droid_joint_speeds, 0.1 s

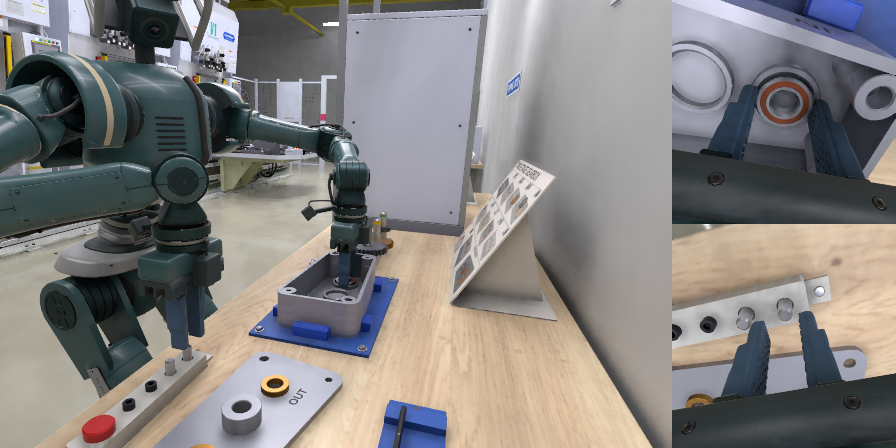R joints 21 68 -28 127 -110 98 -135, 336 -318 61, 0 0 -100, 1 100 0, 24. L joints 80 18 -95 88 -99 81 -110, 464 36 32, 0 0 -100, 0 100 0, 41. Torso joints 418. Base. Camera 655 -733 338, -27 93 -24, 96 28 3

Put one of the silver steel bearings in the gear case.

[0.00, 0.00, 0.00, 0.01, 0.00, 0.00, 0.00, 0.78, 0.01, 0.02, -0.02, 0.08, -0.08, -0.04, 0.07, 0.49, -0.001, 0.000, 0.000, 0.00]
